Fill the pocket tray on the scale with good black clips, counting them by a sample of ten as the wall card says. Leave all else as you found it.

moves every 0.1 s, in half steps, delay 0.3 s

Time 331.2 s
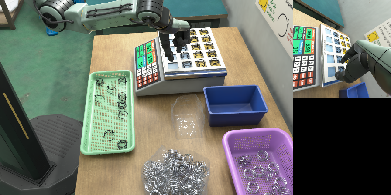C545 R517659468513599492554500584020t519529649i520584650m508552589r487548580e419623476

R402534511510506515500
R407546510510506515500
R408552509510506515500
R408554509510504515500
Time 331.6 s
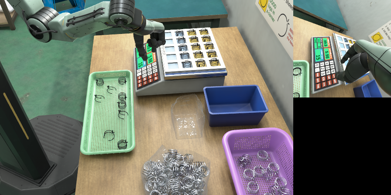C545 R491662471505600498558499581020t519529649i520584650m508552589r487548580e400637479

R408554509509504513500
R408552509506506513500
R408552509506506513500
R415552509508504511500
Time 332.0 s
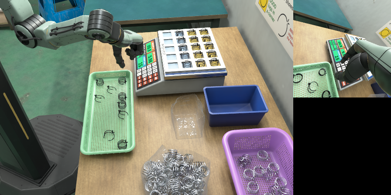C545 R472672473496600505562499579020t519529649i520584650m508552589r487548580e389643482

R425552509507504510500
R447548505
R472542503
R491526501
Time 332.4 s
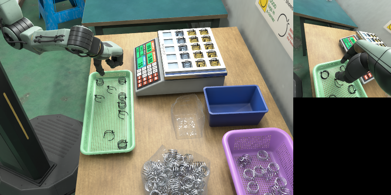C545 R450685475488599512565499576020t519529649i520584650m508552589r487548580e371649490

R497510500
hold
R500500500501500502500
hold
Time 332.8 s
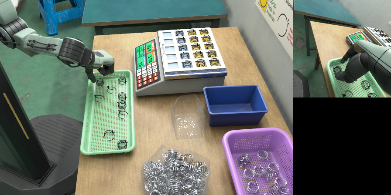C545 R445692476486598512566500575020t519529649i520584650m508552589r487548580e367649492

hold
R500510500
R500524500
R498528501498500501500
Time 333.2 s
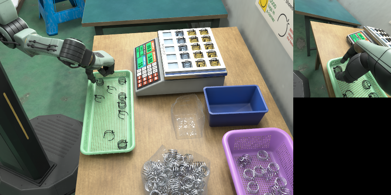C545 R444692476486598513566500575020t519529649i520584650m508552589r487548580e368649492

R500522503
R501510502
R500504500
hold
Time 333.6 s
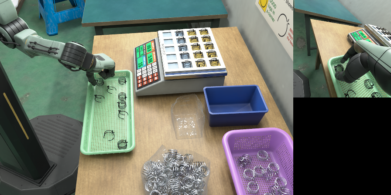C545 R444696476485598513566500575020t519529649i520584650m508552589r487548580e368649492

hold
R498500501t500502500i500498500
R497502502500500497500t500506500i501494500
Rt500506500i501494500
Rt500506500i501494500
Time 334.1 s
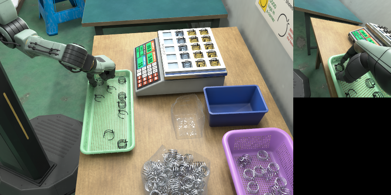C545 R444698476485598512566501575020t519529649i520584650m508552589r487548580e367650492

Rt500503499i500497499
Rt501507498i501493498m500500498r500500497
R500498500i501493498m500500496r500500496
R500480500t501508498i501492498
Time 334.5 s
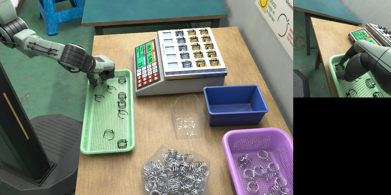C545 R444698476486598512566500575014t519533649i521579651m508552589r487548580e367650493

R504460502m500500496r500500497
R519440509500498500500m500500496r500500497
R536432519
R556436534501496502500m500500496r500500497
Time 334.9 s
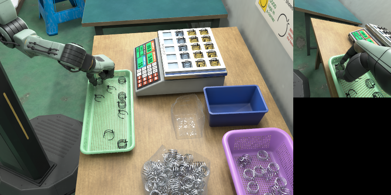C545 R444696476486598512566500575013t520533649i521579650m508552586r487548576e367650493

R573444544501494502500
R579448545500494500500m500501497r500501497
R579450545502494499500
R580450546502494499500
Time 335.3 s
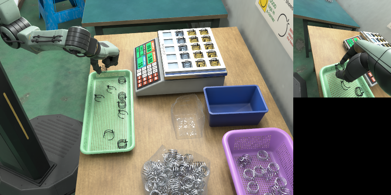C545 R454681482485598512564500577013t520533649i521578650m509552580r487549572e377648489

R580450546502494499500r500502499
R580448546502494499500
R581452545502494499500
R582464547502494499500
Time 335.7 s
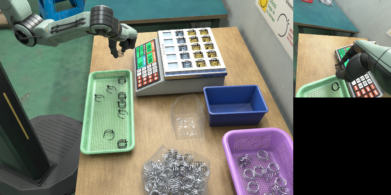C545 R469671491484598511560501580013t520533649i520578650m509553578r487549570e389644488

R586476549500494497500
R590488551500496497500
R589498552499496498500
R584506549500496497500
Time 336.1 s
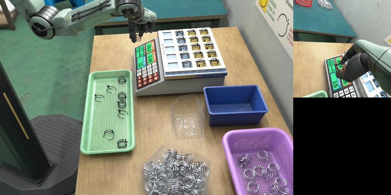C545 R487661501483598511556500583013t520533649i520578650m509553578r487551569e406636488

R575514543500496497500
R555520529
R536520519
R516514508
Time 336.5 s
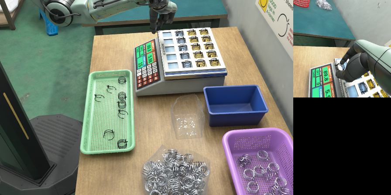C545 R506660513483598510553501585013t520533649i520578650m509553578r487551569e422625491

hold
hold
hold
R499510498
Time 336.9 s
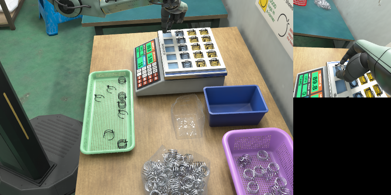C545 R515664518483598510552501586013t520533649i520578650m509553578r487551569e429618493

R499520498500498500500t500505499i501494499
R500518500t500502500i500498500
R502510499t500499500i500501500
R500508500
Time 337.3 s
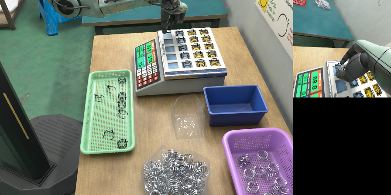C545 R515665518484598510552500585013t520533649i520578650m509553578r487551569e428619493

Rt500499500i500501500
R498498501t500499500i500501500
R500496500t500497500i499503500
R500496500t500497500
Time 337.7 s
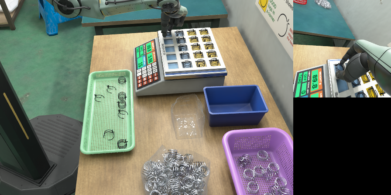C545 R515668518483598510551500586016t519532649i520580650m509553578r487551569e428619493

Rm500499503r500499504
Rm500499507r500499506
Rm500500504r500499506
R499498498m499500503r500499506
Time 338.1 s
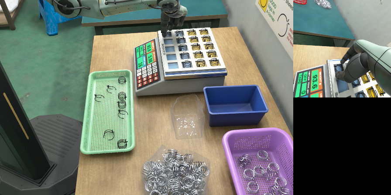C545 R515667518484598510551500586019t519529649i520583650m509553578r487551569e428619493

R497480495m499500503r500498504
R491464487r500499503
R476464463498502497500m500500503
R458474437495504493500m500500503
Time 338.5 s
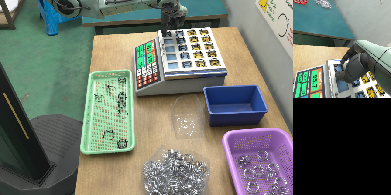C545 R515667518484598510551500586020t519529649i520583650m508552584r487550577e428619493

R446486421494504492500
R441496414494506492500m500501502
R439502411491506491500
R441506410491506491500
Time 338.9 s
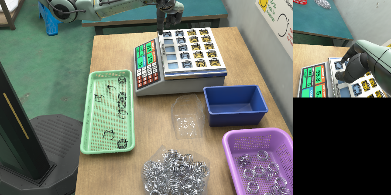C545 R510660509487599508553500585020t519529649i520584651m508552587r487549579e423623490

R443520413491506491500
R444536417491506491500
R445548419491506491500
R448552419490506490500
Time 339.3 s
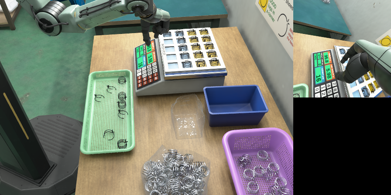C545 R498660490495600503557500582020t519529649i520584651m508552589r487549579e410632484

R449552421490506490500
R447552422490506490500
R447552422490506490500
R448552424491506491500
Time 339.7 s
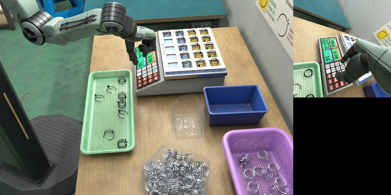C545 R486669471504600497561500579020t519529649i520584651m508553589r487549579e396639481

R453552430493506493500
R459550439494506495500
R474546460495504496500
R486540480
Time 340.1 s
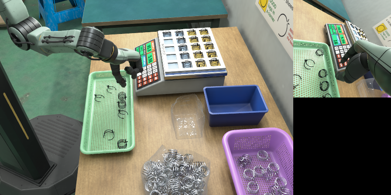C545 R474682452512599490565499576020t519529649i520584651m508553589r487549579e383644480

R495522493
hold
hold
hold
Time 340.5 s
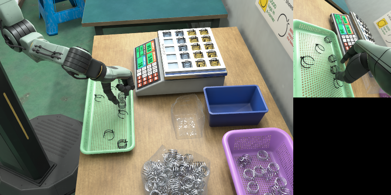C545 R469692444514598488566499575020t519529649i520584650m508553589r487549579e379645480

hold
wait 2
R500498500
hold
hold
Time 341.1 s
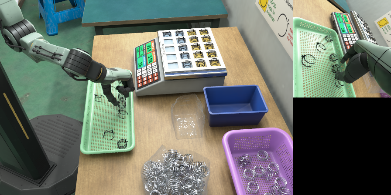C545 R469692444514598488566500575020t519529649i520584650m508553589r487549579e379645480

hold
R500516500
R500530500498498501500
R498530501
R500520500499500498500t500503500i500496500
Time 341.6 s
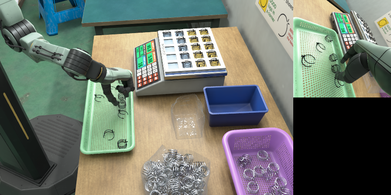C545 R469692444514598488566500575020t519529649i520584650m508553589r487549579e379645480

R498512501t500506500i501493500
Ri501493500
Rt500505500i501492500
Rt501503499i501494498
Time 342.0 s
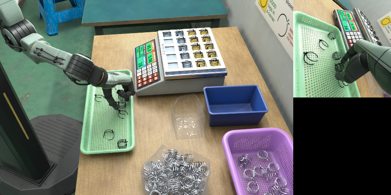C545 R469697444514598487566501575019t519529649i520583651m508553589r487549579e379645481

Rt501507498i501492497m500500496r500500497
Rr500500496
Rt501505499i501496499m500500496
Rt500504499m500500496r500500497
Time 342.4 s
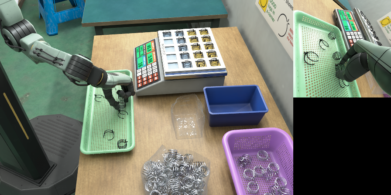C545 R469698444515598487566500575014t519532649i520578651m508553589r487549579e379646481

R500492500r500501497
R500474500i500496499
R506452505t501504499
R516434518500498500500
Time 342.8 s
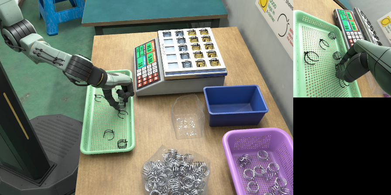C545 R469698444515598487566500575014t519532649i521578650m508553584r487549575e379646481

R528432536
R541440554501498502500
R551446564501496502500
R554448569
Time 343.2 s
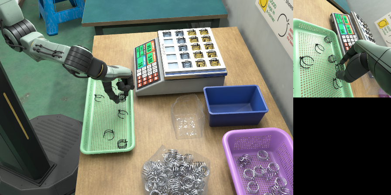C545 R470688446515598487566500576014t519532649i520578650m508553582r487550573e380645481

R553448568502496499500
R551448569
R551450569502496499500
R553450568
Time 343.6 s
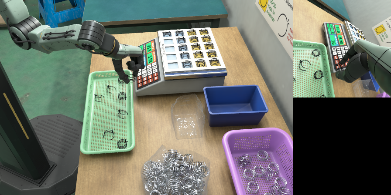C545 R480676459514598487564501577014t520532649i520578650m508553582r487550573e387644482

R554456569500496500500
R556468575
R557482577502496499500
R560492578
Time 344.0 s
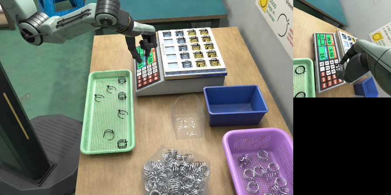C545 R492664475515598487562501578014t520532649i520578650m508553582r487550573e396640485

R559502576500498497500
R553510571500498497500t501506499i501495499m500500499
R542516556m500500498r500500499
R529518538t501507499i501494499m500500498r500501498
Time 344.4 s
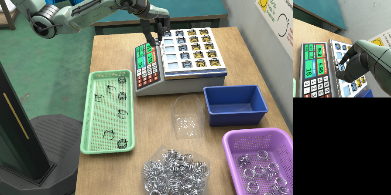C545 R505660492514598488560501580014t520532649i520578650m508553582r487550573e406636489

R515514521m500500498r500501497
R505508507i500493499m500500498
Rt501505499i500494499
Rt501503499i501495499r500500501
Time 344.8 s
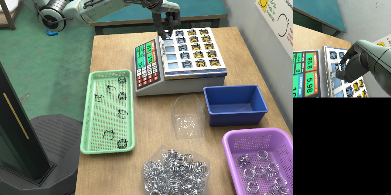C545 R515663504515598488559501580014t520533648i521578650m508553581r487550572e412633494

Rm500500502r500499502
R498506501i500496499
R496516501500504500500t500505499i500496499m500500502r500499502
R496520501500506500500t500502500i500498500m500500501r499500500
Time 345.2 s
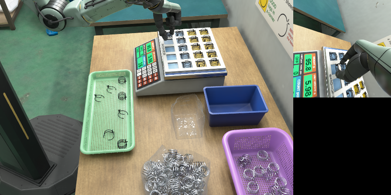C545 R515664505516598488559500580014t520532649i521578651m508553579r487551571e411633495

R497516500500504500500t500499500i501500500m500500499r500501499
R500510500
R500506500t500499500i500501500
Rt500499500
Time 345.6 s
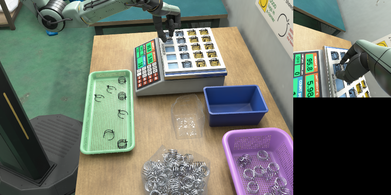C545 R515666505515598488561500579014t520532648i520579651m508553581r487550572e410634495

R498498501t500499500i499502500
R498496501t500496500i499504500
R500496500t500497500i499504499m500500502r500499502
Rt500499500m500501504r500498505
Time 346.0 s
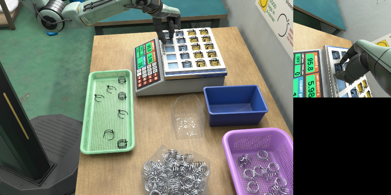C545 R515668505515598488562500579017t520531649i521580651m508553580r487551571e409635495

Rt500501500m500501505r500499506
Rm500501504r500499505
R498490497r500500503
R494472495i500499500m499500503r500500502
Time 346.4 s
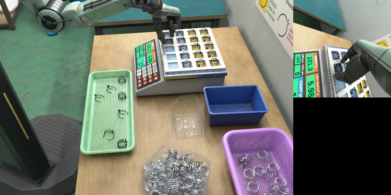C545 R515667506515598488562500579022t520528649i520584650m508553582r487549574e409634495

R483464483
R463466462500498500500
R447478442m500500502
R436492430501496502500
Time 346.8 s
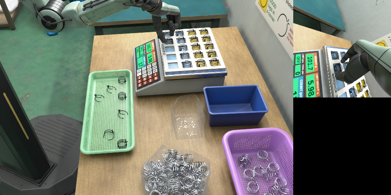C545 R514663505515598488562500579021t520529649i520584650m508553587r487549579e409635494

R432506425m500499502
R433518427500496503500
R436534430500494503500
R439548435498494501500
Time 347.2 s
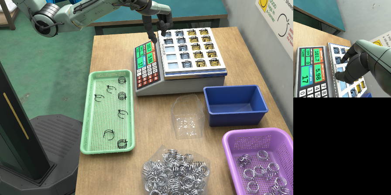C545 R502660491516598489560499580021t520529649i520584650m508553589r487549579e401639489

R442556439498496501500
R443556437501496502500
R443556437501496502500
R442558439498496501500
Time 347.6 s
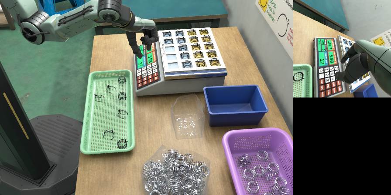C545 R489666478516598489557500582020t520529649i520584650m508552590r487549579e393642486

R447556442498496501500
R451554449
R463550462498498501500
R479544478
